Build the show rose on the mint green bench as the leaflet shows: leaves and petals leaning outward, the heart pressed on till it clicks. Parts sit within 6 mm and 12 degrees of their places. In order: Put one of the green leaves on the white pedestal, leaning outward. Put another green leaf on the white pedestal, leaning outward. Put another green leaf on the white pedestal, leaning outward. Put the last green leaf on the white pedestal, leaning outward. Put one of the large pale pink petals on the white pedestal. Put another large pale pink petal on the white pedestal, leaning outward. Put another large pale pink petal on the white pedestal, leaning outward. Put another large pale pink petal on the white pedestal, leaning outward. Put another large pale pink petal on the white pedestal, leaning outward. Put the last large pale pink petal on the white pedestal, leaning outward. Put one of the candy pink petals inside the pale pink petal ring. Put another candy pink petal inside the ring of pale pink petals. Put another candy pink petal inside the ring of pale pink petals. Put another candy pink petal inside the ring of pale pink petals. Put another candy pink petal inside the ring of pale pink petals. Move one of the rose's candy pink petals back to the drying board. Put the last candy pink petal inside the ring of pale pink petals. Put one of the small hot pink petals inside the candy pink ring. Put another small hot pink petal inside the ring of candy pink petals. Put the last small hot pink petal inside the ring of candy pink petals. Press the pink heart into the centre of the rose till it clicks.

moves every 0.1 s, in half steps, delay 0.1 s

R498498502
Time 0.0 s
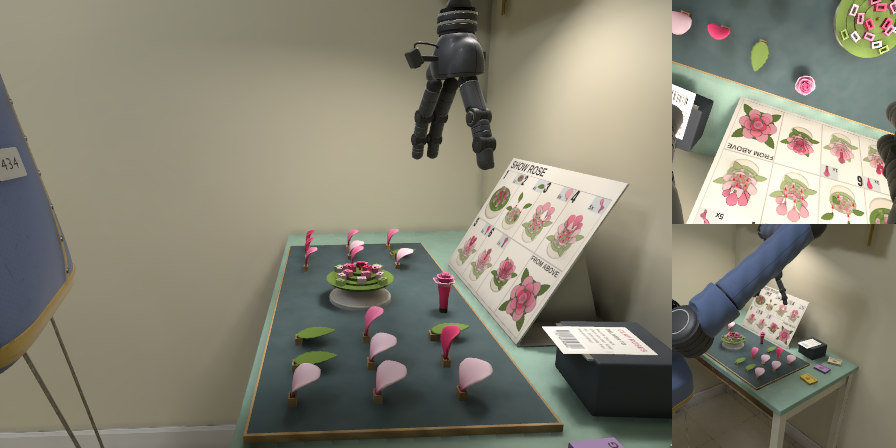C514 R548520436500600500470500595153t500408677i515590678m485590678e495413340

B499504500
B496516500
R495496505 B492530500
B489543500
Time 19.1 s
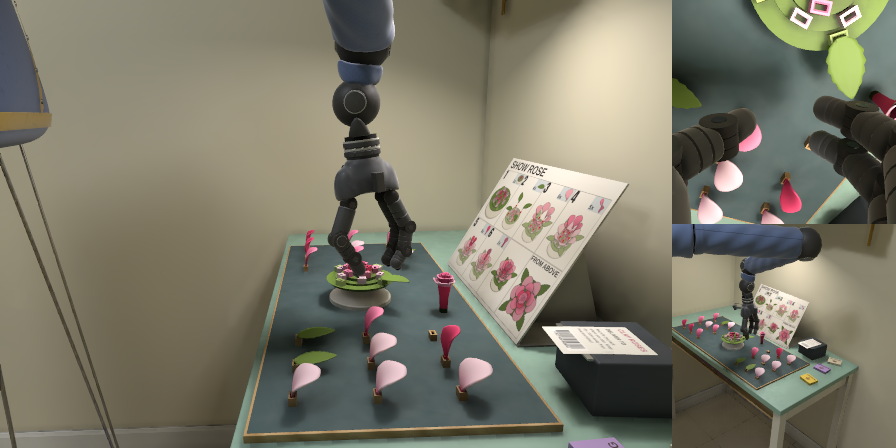C514 R515565434511599497588491547043t500467676i515532678m485532678e496433344

R424498396497458503500
R426498398497458503500
R429504403497460503500
R435514411497464503500e443506404
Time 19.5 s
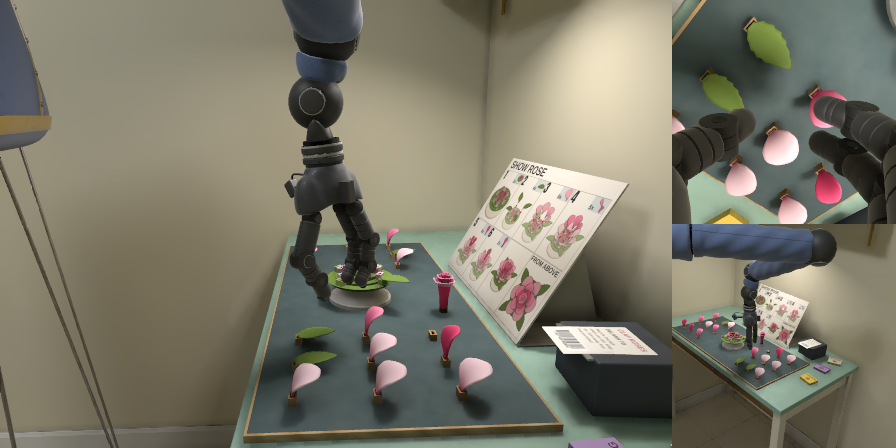C514 R499566411510599499569493572043t500467676i515532678m485532678e486431320

R456530439500476502500e457512442
R477540473500488502500
R490536492
R500514502
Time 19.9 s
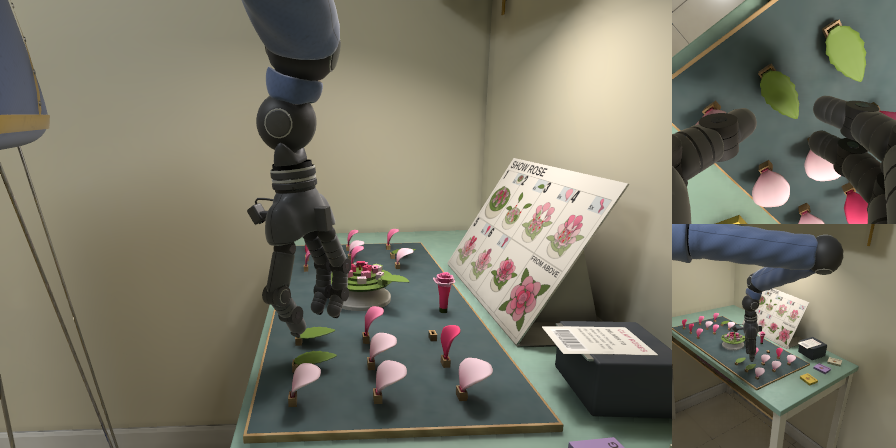C514 R491573400509600501556494582043t500467676i515532678m485532678e478434306

R498506502
hold
hold
hold
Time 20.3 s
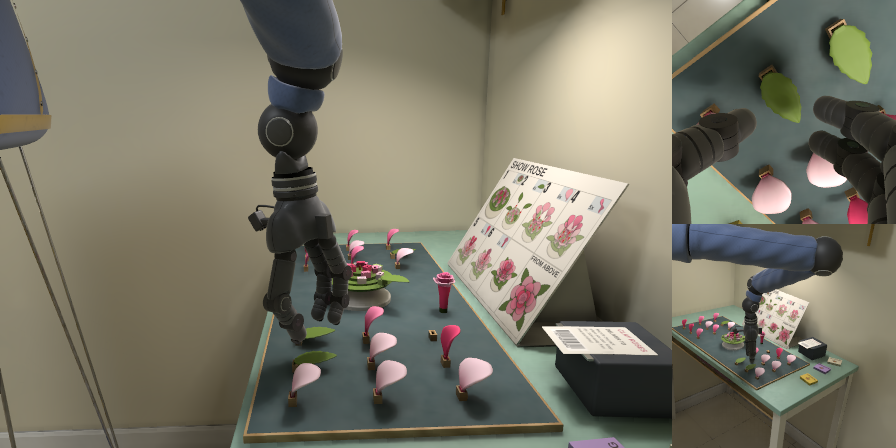C514 R491575400509600500557495582043t500467676i515532678m485532678e478436306

R500508502t500498500i500502500m500502500
R499522504
R499540504i500502500m500502500
R499548504
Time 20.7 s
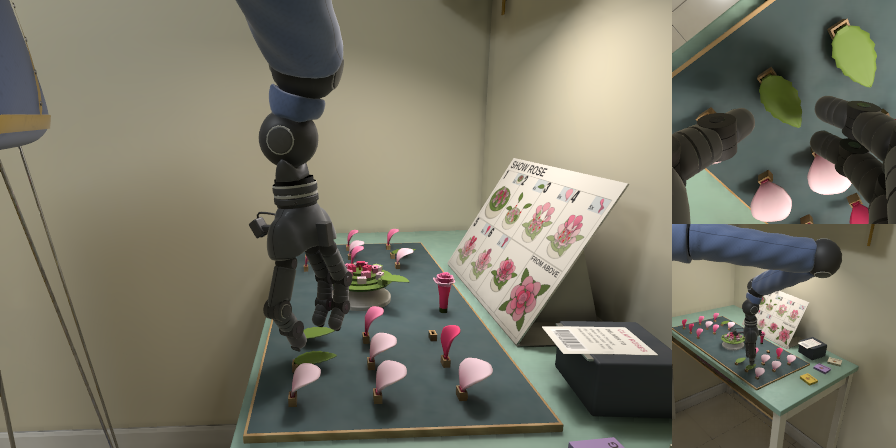C514 R491578400509600500557495582046t500465676i515533678m485533678e478437307

R498544502
R498530502500500498500e501516504
R496518499
R498506502
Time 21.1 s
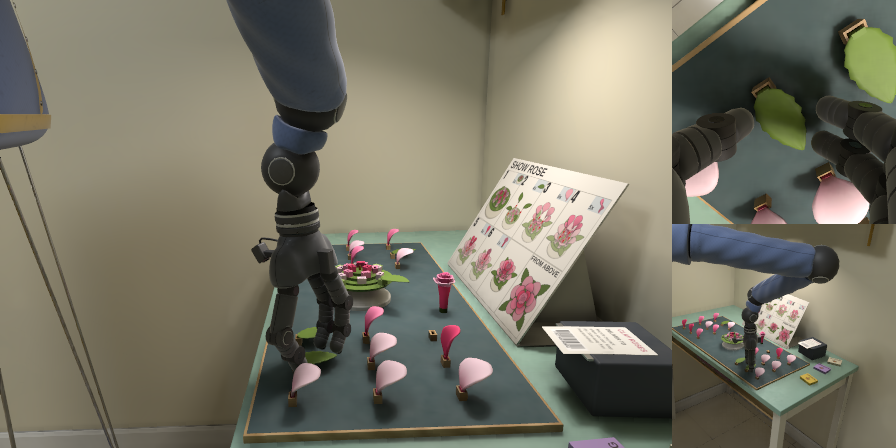C514 R492587400509600500557495582047t500465676i515534678m485534678e479442310

hold
R498498502
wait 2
R496498501t500504500i500496500m500496500
R494498501i500495500m500495500
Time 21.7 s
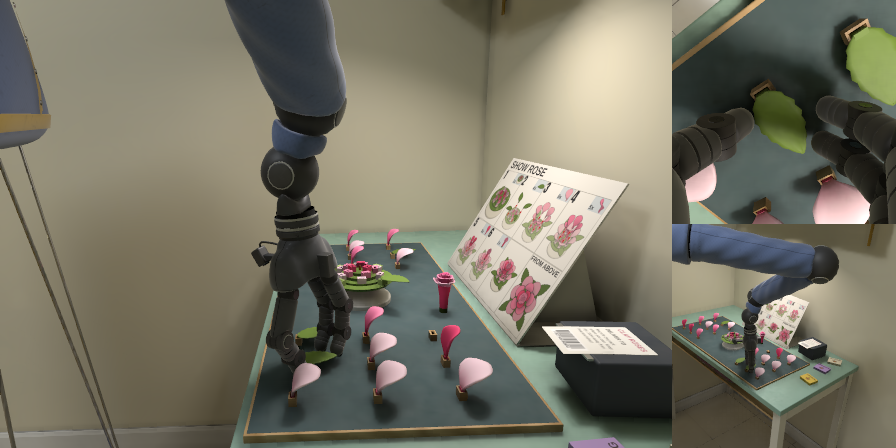C514 R492588400509600500557494582047t500465676i515534678m485534678e479443310

Rt500504500m500495500
R498498500t500504500i500495500m500495500
Rt500499500i500495500m500500499
Ri500495500
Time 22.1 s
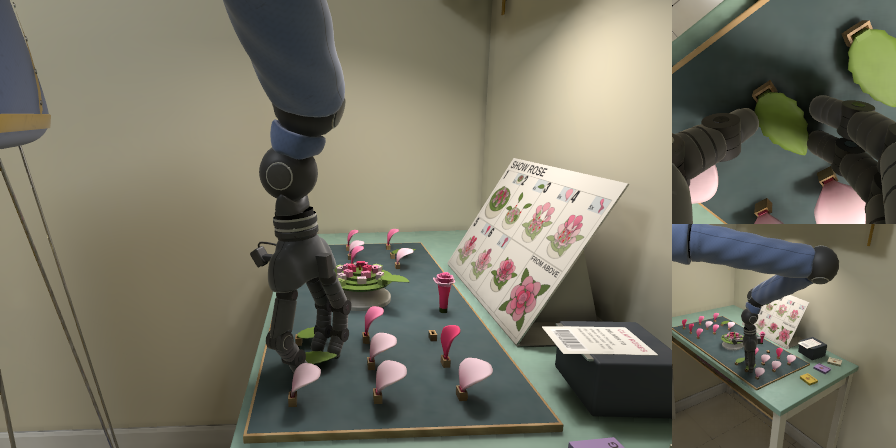C514 R491588400509600500557494582038t500469677i515528678m485530678e479443310

Ri500495500
Ri500495500m500501500
Ri500495500
Ri500501500
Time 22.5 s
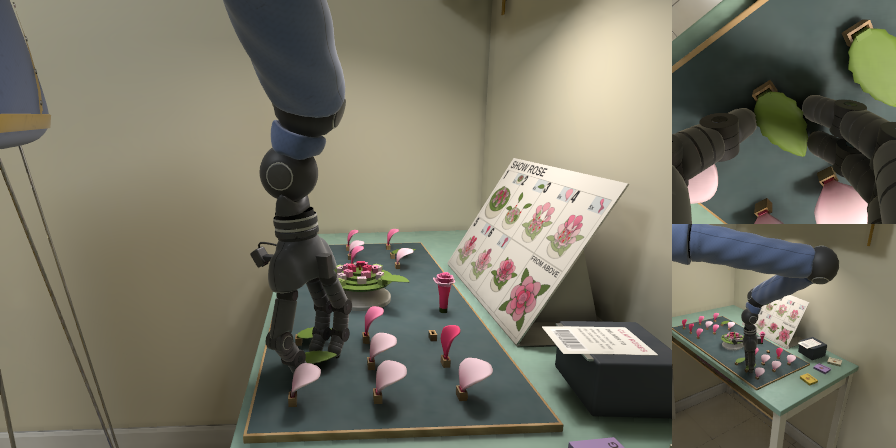C514 R491588400509600500557494582038t500467676i515523678m485531677e479443310

Rt500504499i500498499m500498500
Rt500507498i500496498m500496499
Rt500505499i500496499m500497500
Ri500496499m500497500
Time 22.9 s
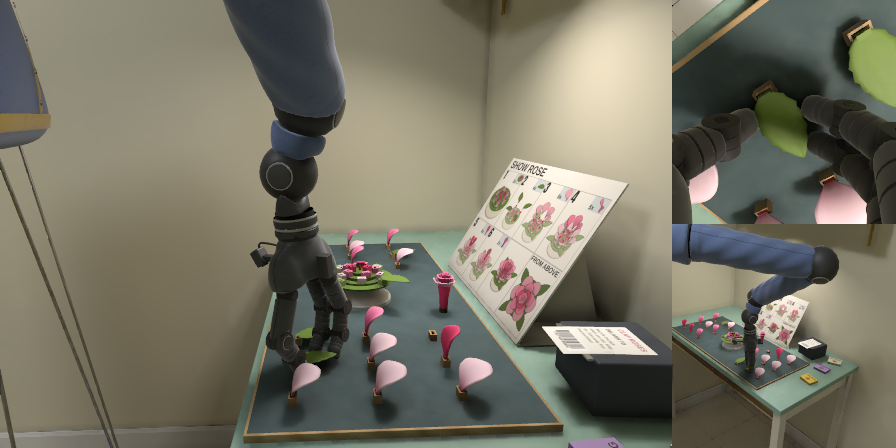C514 R491588400509600500557495582035t500469676i515523678m485529677e479443310

Rt500505500i500495499
Rt500507499i500493498m500495499
Rt500507498
Rt500508498i500492498m500494499
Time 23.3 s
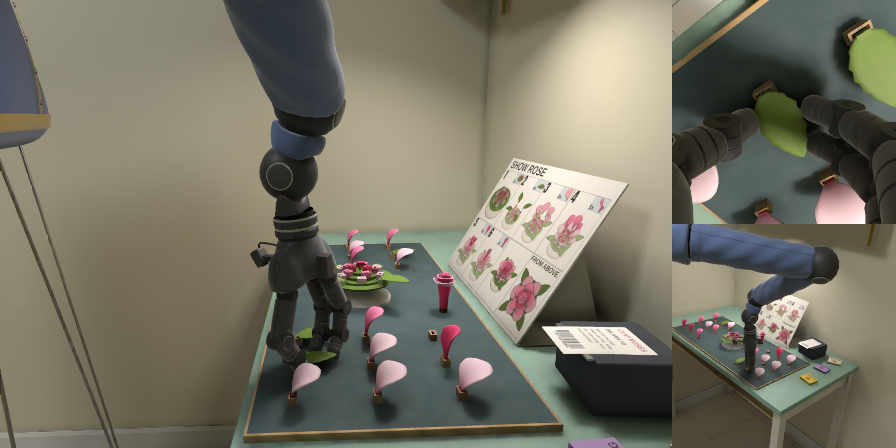C514 R491588400509600500557495582034t500470676i515522678m485529678e479443310

Rt500509498
hold
Ri500492498
Rt500510497i500491497m500493498
Rt500511497i500490497m500492498
R497496503502494502500
R499494504503490503500
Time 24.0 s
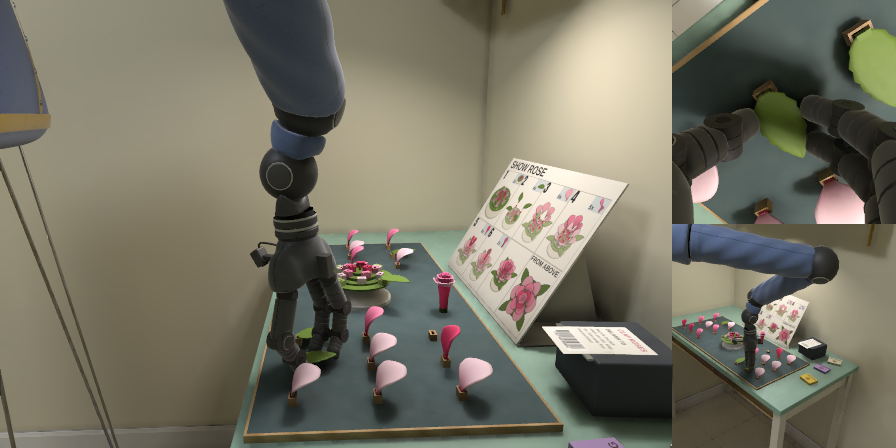C514 R491588400509600500557495582033t500470676i515522678m485528678e479443310

R500488502503492503500
R498478502502494500500
R498462502500486500500
R498446502500476500500
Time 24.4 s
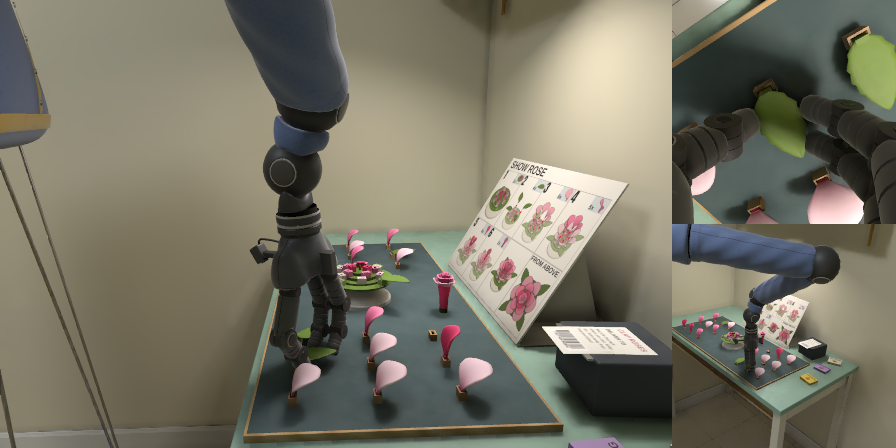C514 R491586400507600503551494586032t500470676i515522678m485527678e478442307

R497424505500468500500e489456483
R499408516500464498500e492446488
R503428552500462498500
R508456588500462500500
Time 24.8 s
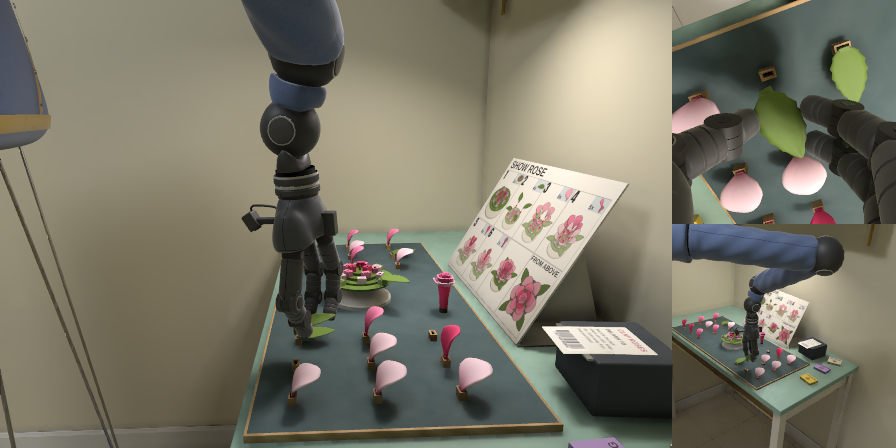C514 R491571402508600505531493595032t500470676i515522678m485527678e476433304

R511484611498462500500e562494593
R512494615498462500500e560496603
R510496615500462500500e553500599
R509494612502462498500e544502591
